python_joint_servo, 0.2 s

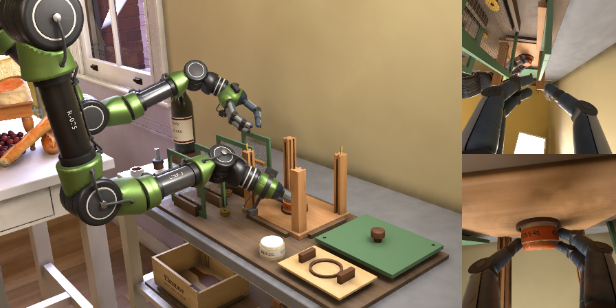R joints -5 1 91 -55 -55 -49, 650 -248 58, 81 4 -59, -4 100 0, 52, tips 0 -34 146, 12 37 147, -12 34 147. L joints -5 28 78 40 -55 -159, 706 -6 200, 3 -81 -59, 100 4 0, 18, tips 0 18 146, 12 -17 147, -12 -17 147. Torso joints 709. Base. Camera -236 -1290 688, 52 78 -34, 82 -57 -6
right.servo_j([-0.093, 0.012, 1.596, -0.956, -0.966, -0.849])
right.gripper.move(0.052)
right.move_thumb(0.000, -0.034, 0.146)
right.move_index(0.012, 0.037, 0.147)
right.move_middle(-0.012, 0.034, 0.147)
left.servo_j([-0.091, 0.483, 1.365, 0.697, -0.966, -2.771])
left.gripper.move(0.018)
left.move_thumb(0.000, 0.018, 0.146)
left.move_index(0.012, -0.017, 0.147)
left.move_middle(-0.012, -0.017, 0.147)
torso.move(0.709)
base.move(0.000, 0.000, 0.000)

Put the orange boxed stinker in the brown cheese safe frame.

right.servo_j([-0.092, 0.012, 1.592, -0.958, -0.964, -0.846])
right.gripper.move(0.056)
right.move_thumb(0.000, -0.036, 0.146)
right.move_index(0.012, 0.040, 0.147)
right.move_middle(-0.012, 0.037, 0.147)
